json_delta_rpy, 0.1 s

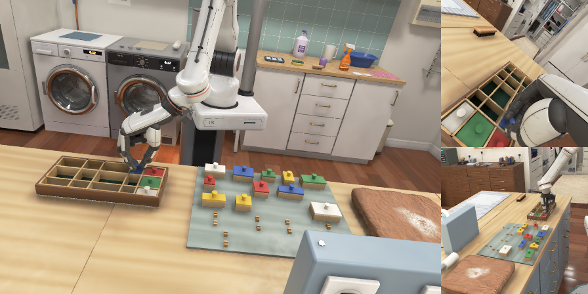R 450 -336 64, 0 -5 -100, -12 -99 5, 4, tips 21 54 176, 34 79 178, 8 79 178, -14 60 80, -31 59 72. Base. Camera 1259 -342 579, -84 26 -48, 23 96 12

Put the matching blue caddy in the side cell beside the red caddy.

{"arm": {"position": {"x": 0.3, "y": -0.2, "z": -2.4}, "grip": 0.00}}
